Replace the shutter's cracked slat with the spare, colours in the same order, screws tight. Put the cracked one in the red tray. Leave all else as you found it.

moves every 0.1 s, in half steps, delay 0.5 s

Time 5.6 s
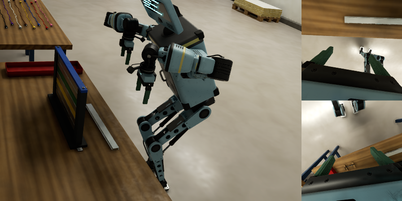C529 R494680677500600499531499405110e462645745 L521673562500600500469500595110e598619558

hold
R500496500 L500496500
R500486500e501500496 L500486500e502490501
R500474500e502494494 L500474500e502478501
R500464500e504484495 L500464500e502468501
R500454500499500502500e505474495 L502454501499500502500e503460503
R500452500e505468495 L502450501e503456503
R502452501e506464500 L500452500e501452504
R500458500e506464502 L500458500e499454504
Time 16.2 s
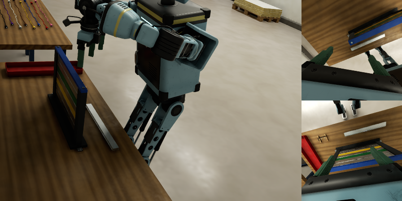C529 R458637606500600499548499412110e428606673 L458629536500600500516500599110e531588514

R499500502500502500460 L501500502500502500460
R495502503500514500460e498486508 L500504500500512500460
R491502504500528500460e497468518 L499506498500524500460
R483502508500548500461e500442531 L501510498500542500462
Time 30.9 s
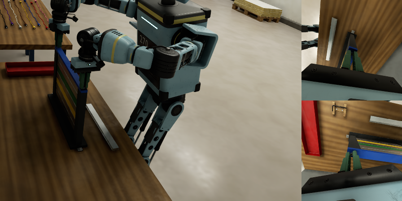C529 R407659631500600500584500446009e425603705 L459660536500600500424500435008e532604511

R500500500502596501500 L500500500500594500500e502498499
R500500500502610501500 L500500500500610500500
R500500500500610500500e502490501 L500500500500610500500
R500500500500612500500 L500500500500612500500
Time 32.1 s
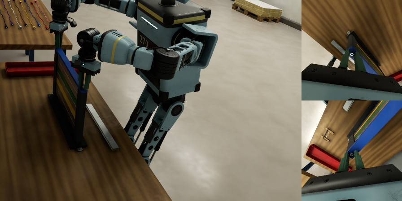C529 R407660631500600500474500404018e425602705 L458660536500600500415500553018e532605511

R500502500502612501500 L502504501498610499500e498502499
R501500498500612500500 L500500500500610500500
R500498500500610500500e501490502 L500498500500610500500
R499498502502610501500 L500500500499612502500
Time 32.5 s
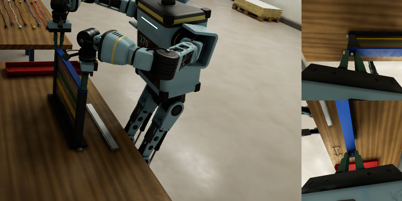C529 R407659631500600500410500456018e425600705 L459659536500600501483499599018e532606511

R500500500502610501500 L500500500499612502500e500498500
R500502500502610501500 L500500500500610500500
R500500500502612501500 L500500500498610499500
R500500500500610500500 L500502500498610499500e500500500
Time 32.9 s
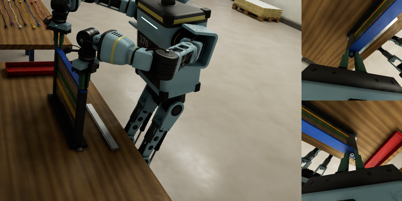C529 R407659630500600500404500528018e425600705 L459660536501600500554499584018e532606511

R500500500499610502500 L500500500500610500500
R500500500501612502500e502486499 L500498500500612500500
R500500500502612501500 L500500500499612502500
R498498499500610500500 L500500500499610502500e502498499
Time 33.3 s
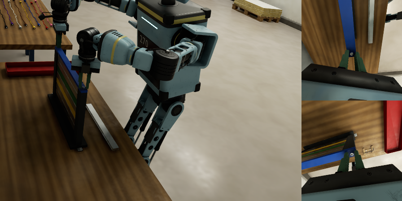C529 R407659631500600500467500594018e426598705 L459660536500600500600500505018e532607511

R498500499500612500500 L500502500500610500500
R500500500500612500500 L498500499500612500500
R500500500500602500500 L500500500500604500500
R500500500500562500500 L500500500500562500500
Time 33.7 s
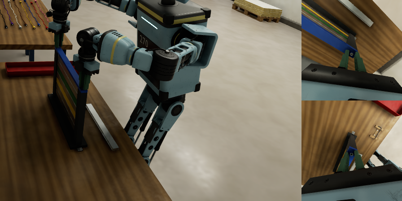C529 R407659631499600500549500587018e426596705 L459659536500600499570499429018e532607511

R500500500500514500489 L500500500500512500489e500494500
R502500501500456500500e501496498 L500500500500456500500
R502500501500410500500 L500500500500412500500
R500500500500392500500 L500500500500392500500
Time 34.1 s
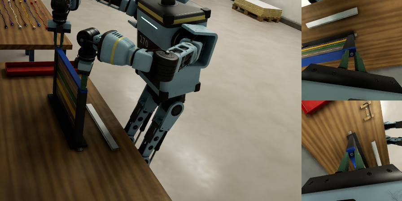C529 R407659631500600500598500522018e426595705 L458660536500600500493500400018e532608511

R500500500501390498500 L500500500500388500497e500496500
R500500500500390500497 L500500500500390500497
R500500500498388499500 L500500500500390500497
R500500500498390499500e499502502 L500500500500390500497
